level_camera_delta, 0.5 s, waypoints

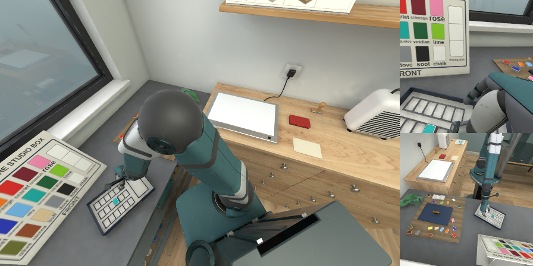R -377 646 172, -35 84 -42, -61 14 78, 23, tips 15 22 124, 15 75 126, 7 43 74. Base. Camera 710, 0 81 59, 100 0 0

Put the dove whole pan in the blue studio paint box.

R489501715500547514499t500500500i501498500m500500500 B500500500
